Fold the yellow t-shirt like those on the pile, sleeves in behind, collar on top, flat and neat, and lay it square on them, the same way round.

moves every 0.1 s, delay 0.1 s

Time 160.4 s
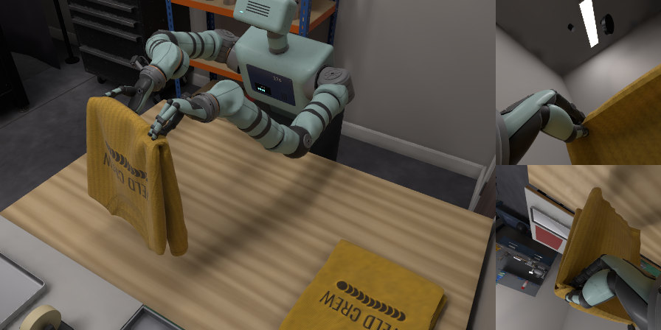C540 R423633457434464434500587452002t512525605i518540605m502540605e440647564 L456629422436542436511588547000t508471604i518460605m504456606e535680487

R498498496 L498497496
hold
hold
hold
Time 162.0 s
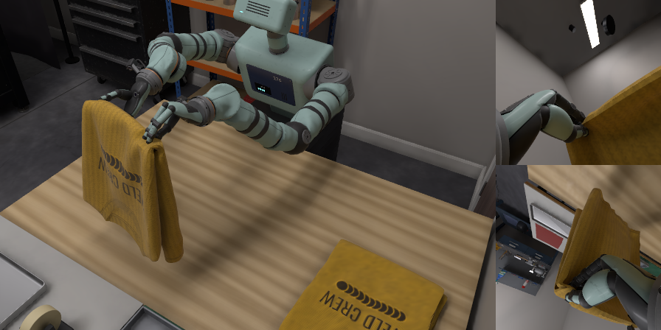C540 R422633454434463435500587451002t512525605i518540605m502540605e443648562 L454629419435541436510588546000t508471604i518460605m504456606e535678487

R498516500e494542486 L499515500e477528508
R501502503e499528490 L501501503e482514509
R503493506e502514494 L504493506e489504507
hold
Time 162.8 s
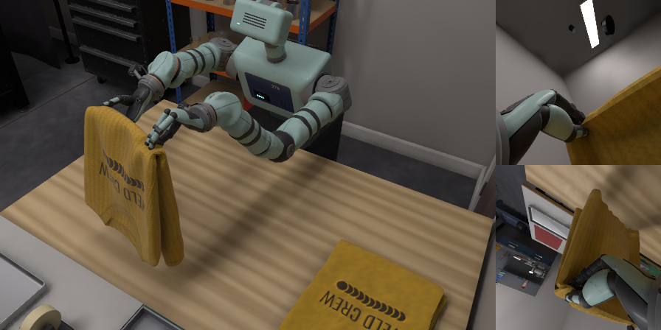C540 R422637454434463435500587451002t512525605i518540605m502540605e441664557 L454633420435541436510588546000t508471604i518460605m504456606e525688491

R501498503 B500502501
B500509503
B500519506
R505499498500500501500 L505499498500500501500 B500530510
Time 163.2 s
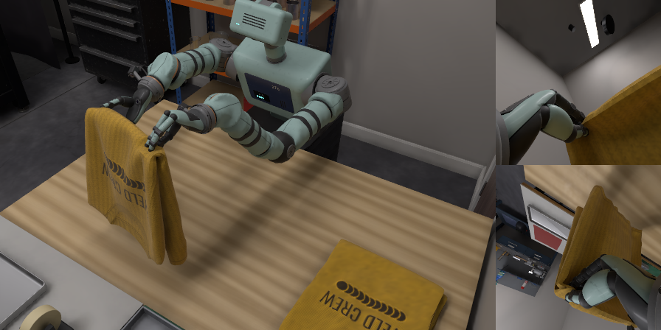C540 R423638454434463434500587451002t512525605i518540605m502540605e442664555 L455633419436541435510588546000t508471604i518460605m504456606e527688490

B500540513
B499549516
B499556518
B499561520
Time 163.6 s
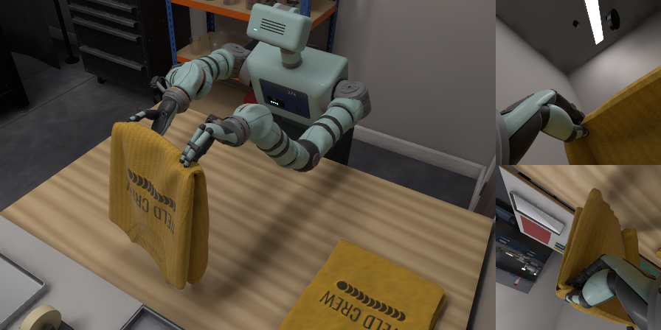C540 R443638438437463432502587451002t512525605i518540605m502540605e458664541 L477633405438541433508588546000t508471604i518460605m504456606e545689480

B499564521
B499565522
B499565522
B499563521
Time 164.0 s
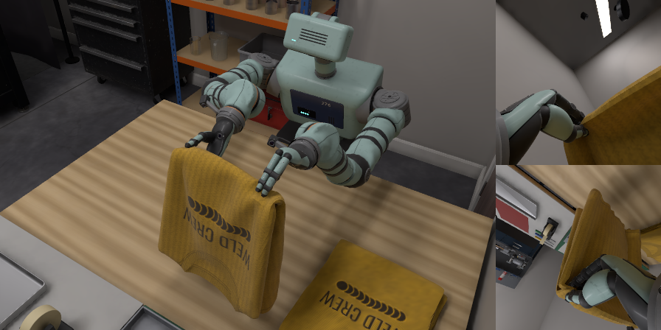C540 R478638416441463428505587451002t512525605i518540605m502540605e485664520 L513633385442541429505588547000t508471604i518460605m504456606e576688464

B499559520
B499554518
B499547515
B499538512
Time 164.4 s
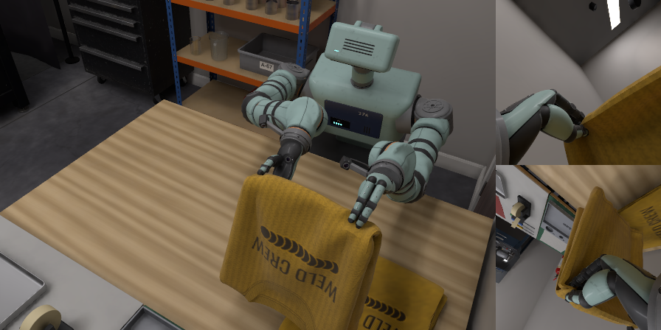C540 R513638397446463425507587452002t512525605i518540605m502540605e513664501 L550633368447541426502588547000t508471604i518460605m504456607e607688451

B500528510
B500517506
hold
hold
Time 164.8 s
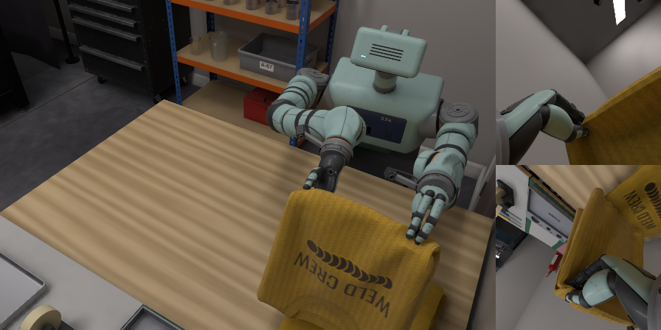C540 R530638388448463423509587452002t512525605i518540605m502540605e526664493 L568633361449541424501588547000t508471604i518460605m504456607e622688445

hold
hold
hold
hold
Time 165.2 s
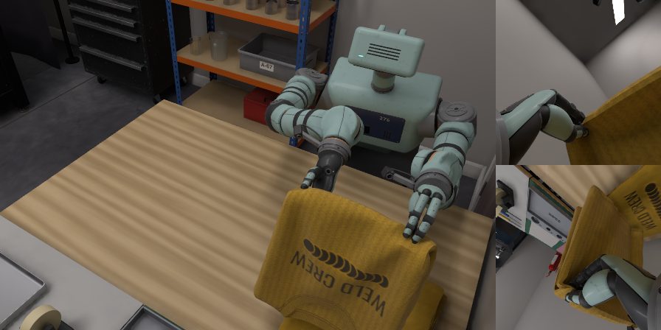C540 R528638389448463423509587452002t512525605i518540605m502540605e527664493 L567633361449541424501588547000t508471604i518460605m504456607e623688445

hold
hold
hold
hold
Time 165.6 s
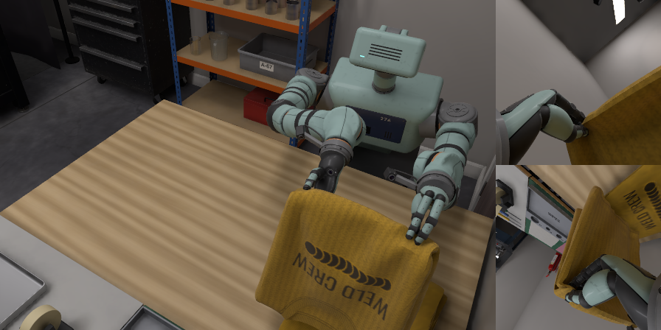C540 R529638389448463423509587452002t512525605i518540605m502540605e527664493 L567633361449541424501588547000t508471604i518460605m504456607e623688445

hold
hold
hold
hold
